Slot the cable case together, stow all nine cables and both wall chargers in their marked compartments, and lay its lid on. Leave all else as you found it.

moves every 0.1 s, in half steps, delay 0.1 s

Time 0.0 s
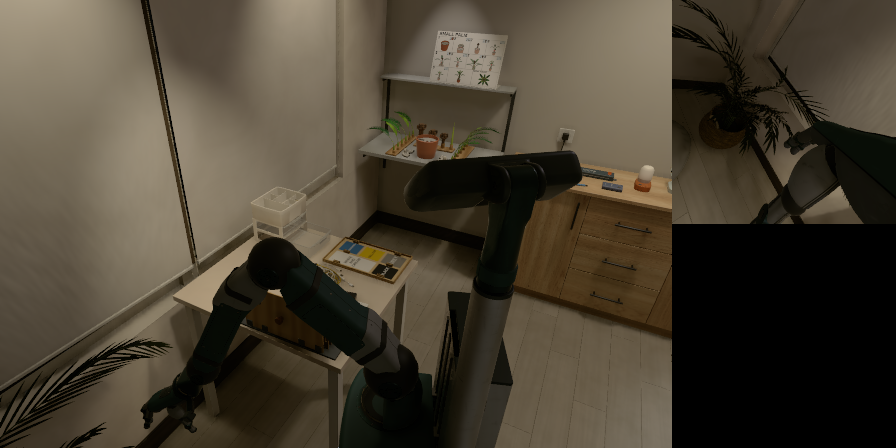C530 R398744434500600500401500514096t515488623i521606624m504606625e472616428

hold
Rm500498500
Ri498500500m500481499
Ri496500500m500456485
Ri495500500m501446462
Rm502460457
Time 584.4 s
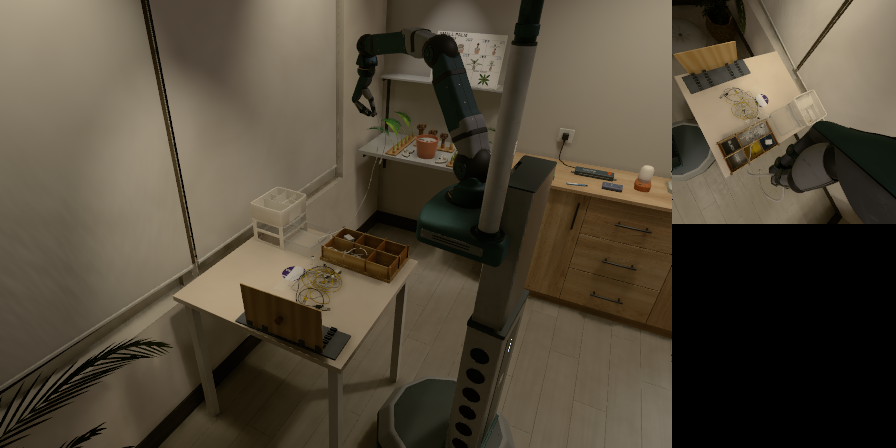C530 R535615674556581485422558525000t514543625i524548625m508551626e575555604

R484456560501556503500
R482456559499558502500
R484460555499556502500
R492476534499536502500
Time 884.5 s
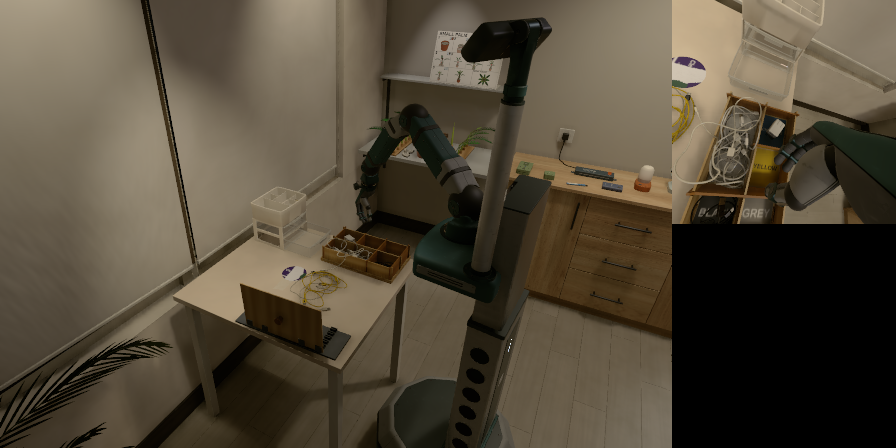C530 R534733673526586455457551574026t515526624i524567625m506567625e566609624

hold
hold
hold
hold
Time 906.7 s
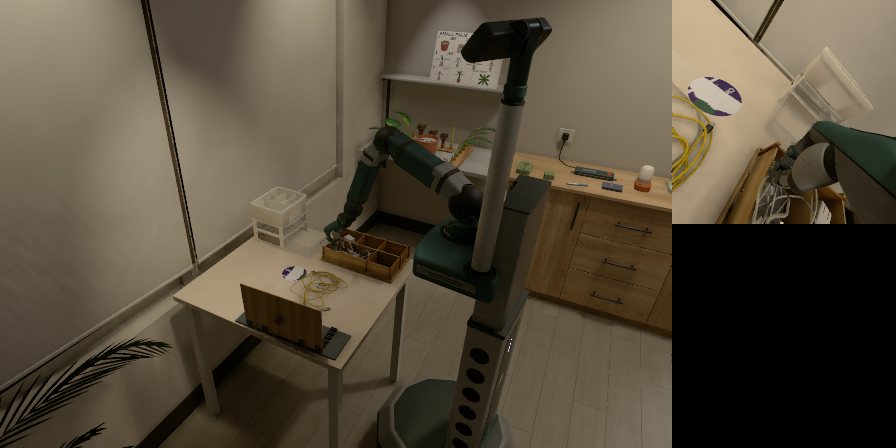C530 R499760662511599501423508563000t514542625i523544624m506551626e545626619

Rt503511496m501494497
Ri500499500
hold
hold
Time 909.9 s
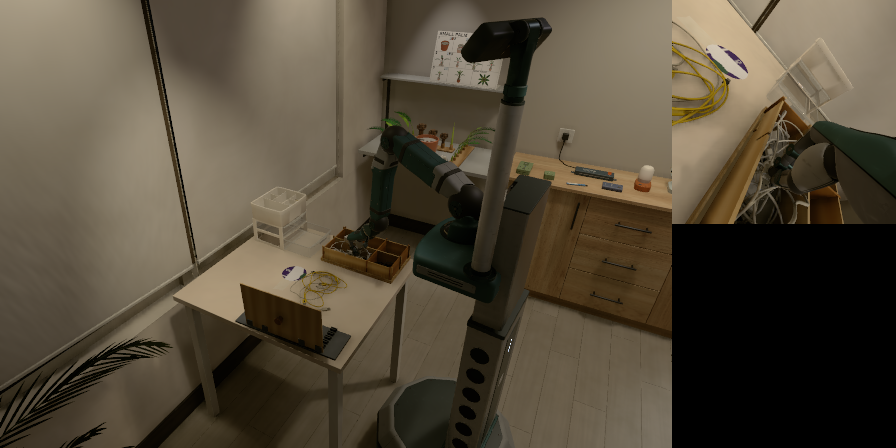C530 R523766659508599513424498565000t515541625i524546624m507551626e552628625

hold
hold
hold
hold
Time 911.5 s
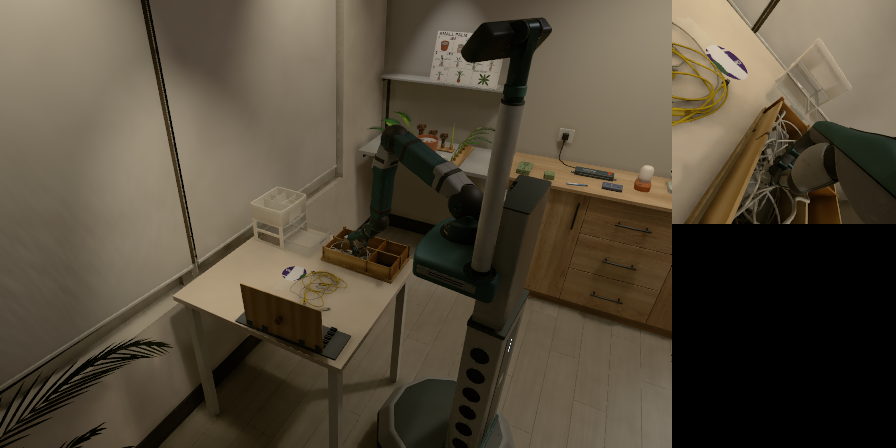C530 R524766658508599513424498565000t515541624i524550625m506555625e552627625

R506492494t500487500i500514500m500511500
R507490492m500505500
R506488494i500503500m500501500
R504486498
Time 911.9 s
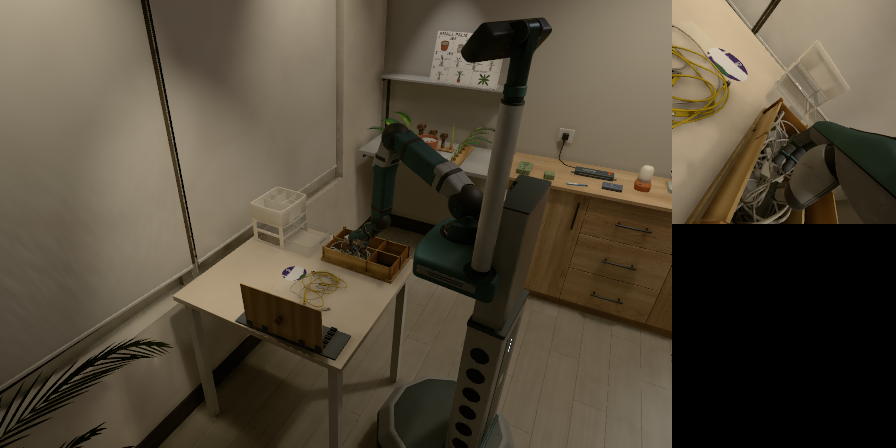C530 R525763657508599513424498565026t515527624i524567626m506567625e552624624

R504480498
R506474497
R505466499
R504466498
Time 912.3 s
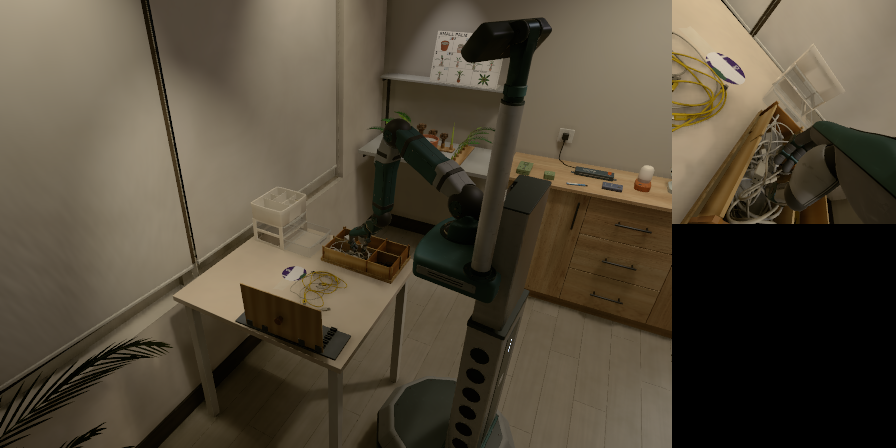C530 R526758657508599513424498565026t515526624i524567626m506567625e554619623

R505478496
R506494494
R505502496
R501502498
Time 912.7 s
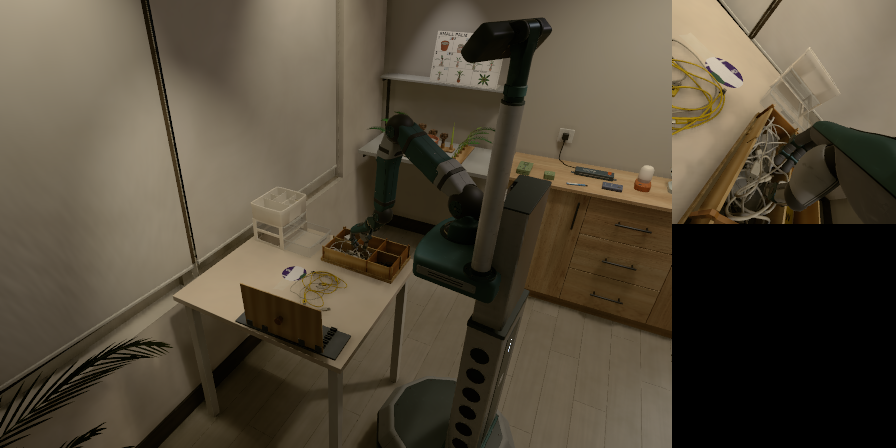C530 R527756656508599513424498565026t515526624i524567626m506567625e555617622

hold
hold
hold
R500466500
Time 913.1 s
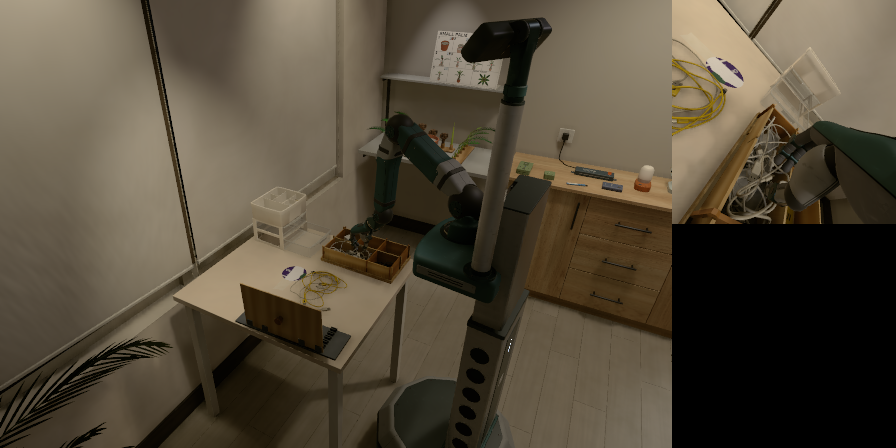C530 R527756656508599513424498565026t515526624i524567626m506567625e555617622

R502432501498502499500
R501412505494504499500
R505418515487508495500
R513438545467522485500
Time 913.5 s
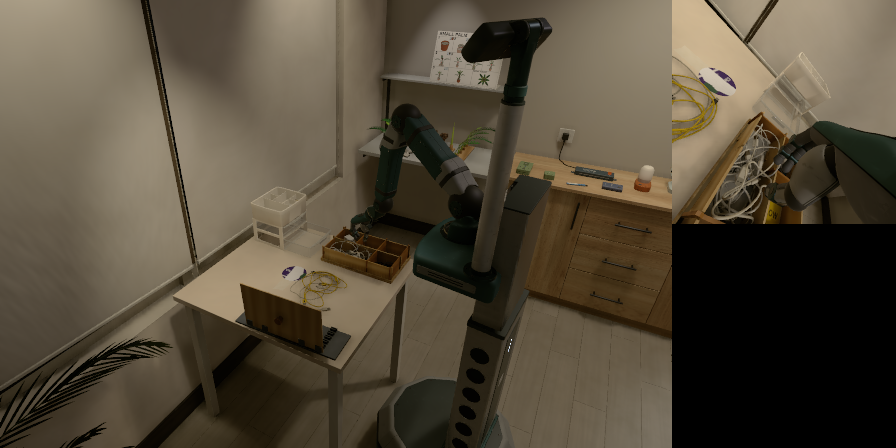C530 R527743656509599510426500567026t515526624i524567626m506567625e559607617

R524460574445536475500
R529472589432546470500
R531478585435546469500
R522486554458530480500
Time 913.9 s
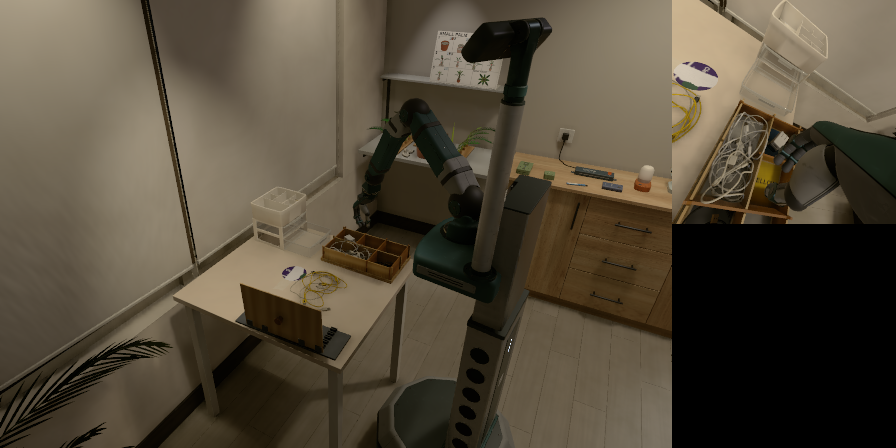C530 R532734669523592469448539576026t515526624i524567626m506567625e565603618

R510496522482512492500
R503500502497502498500
hold
hold
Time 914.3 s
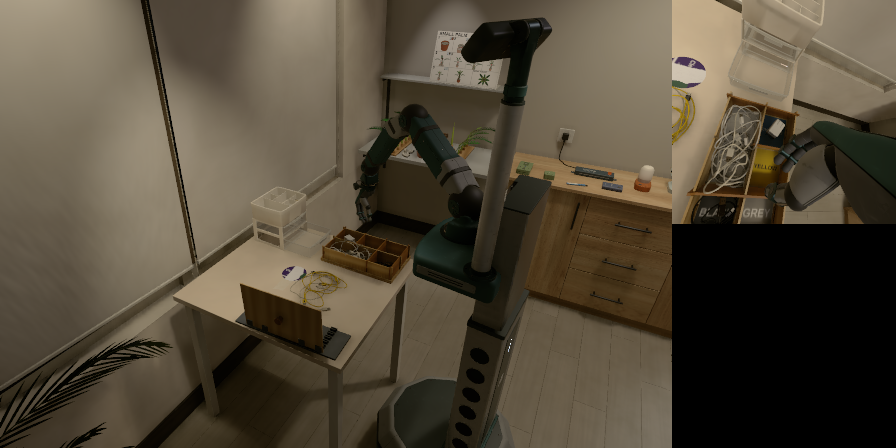C530 R534733673526586455458552574026t515526624i524567626m506567625e566609624

hold
R481508496497460494500t500503499i499497499m500498499
R465516493493418489500t501509498i499494498m500496498
R454522492489396487500t500504499i500497499m500498499
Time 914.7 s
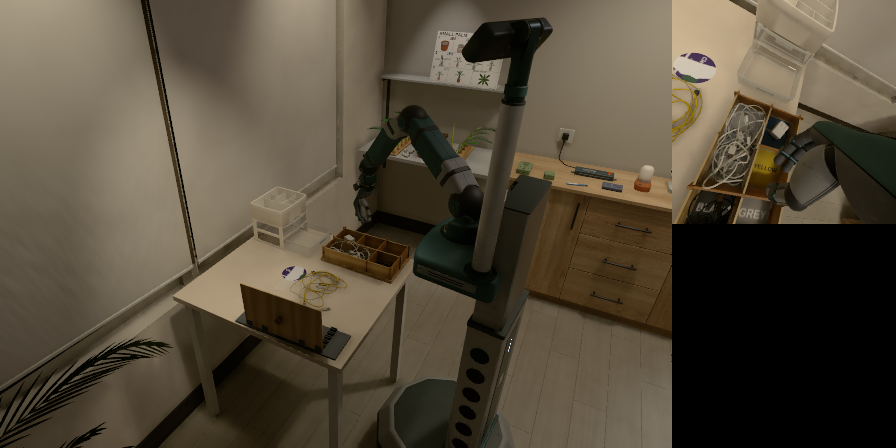C530 R532734673535584459446554565023t515528624i524565625m506566625e565610624

R455522490488394488500t501508498i500496499m500497499
R459520488487396490500t501512497i499495499m500495499
R460520489487396495500t501513496i499494498m500494498
R462520490484396495500t499492502i500504501m500503501
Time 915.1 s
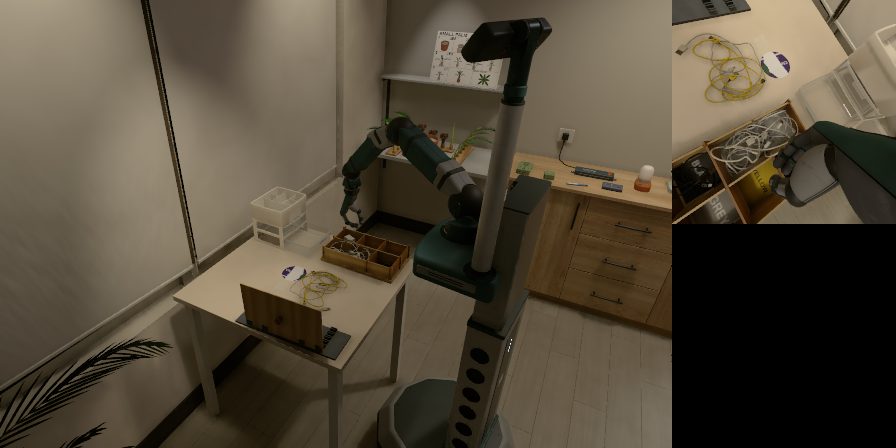C530 R523738672563578495422563500002t516542620i523558623m506560623e554622624

R465520489483396497500t499487504m500505502
R467520490480396498500i501506502
R468520491479396500500
R469528494477398500500
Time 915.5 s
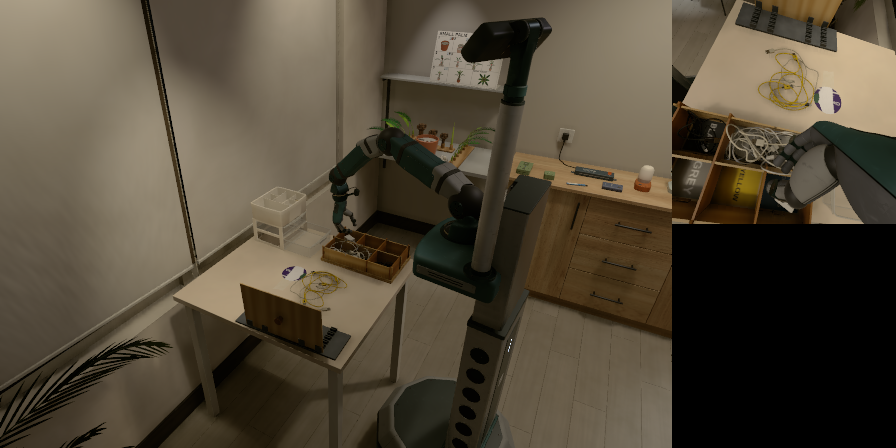C530 R516742671554579530446559440020t515529624i524564625m506565625e547631623

R473536498477406503500
R489550507482438503500
R504556514492472502500
R507542511
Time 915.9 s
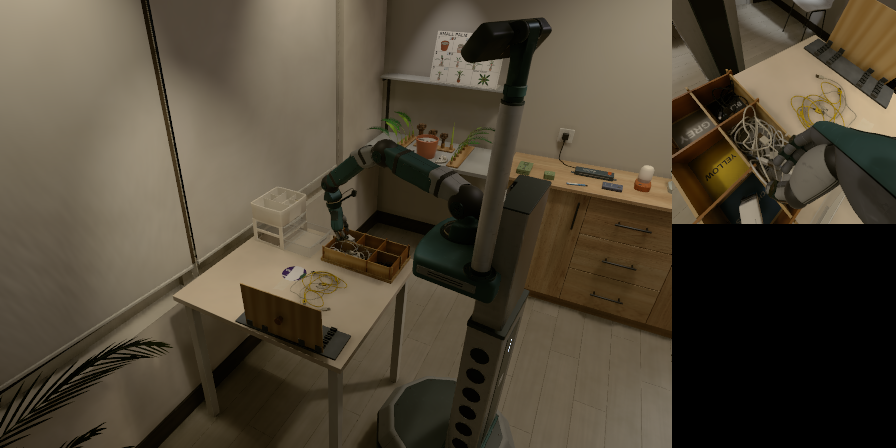C530 R512752672536584541480550416021t515529624i524565625m506565625e544642624

hold
R500500500
hold
hold
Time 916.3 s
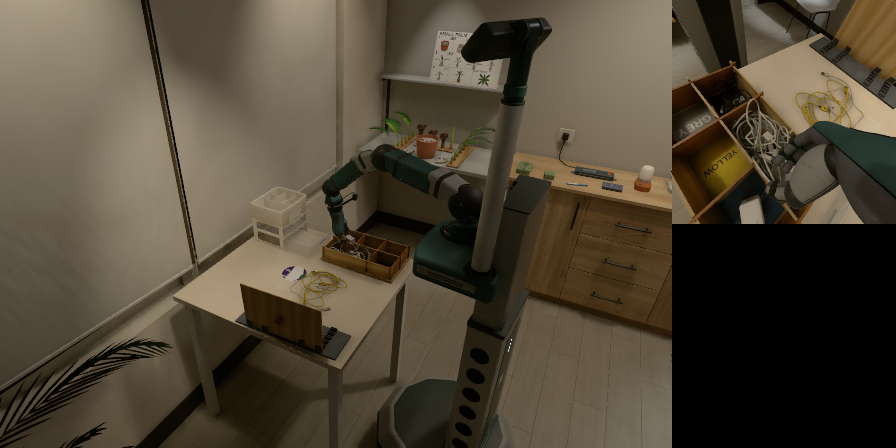C530 R513754673536584541480550416021t515529624i524565625m506565625e544644624

hold
R506512506500502500500
R514526513500504500500
R515530514500504500500
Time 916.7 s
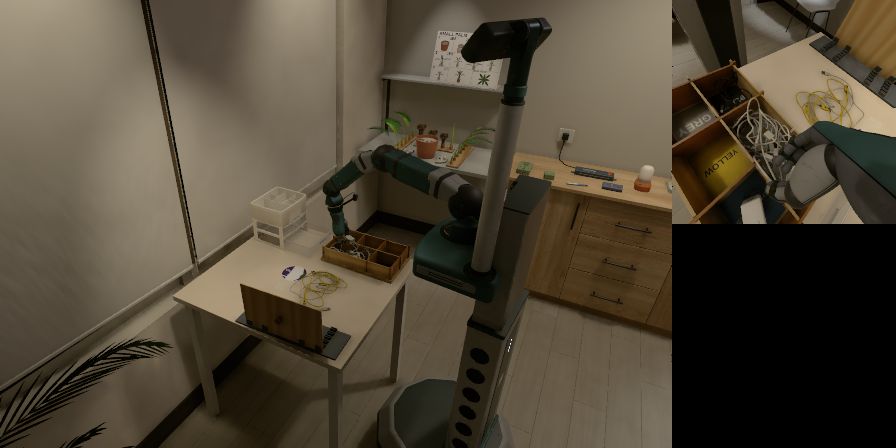C530 R513756674536584541479550416021t515529624i524565625m506565625e545644624

R512524512
R506514506500502500500
hold
hold
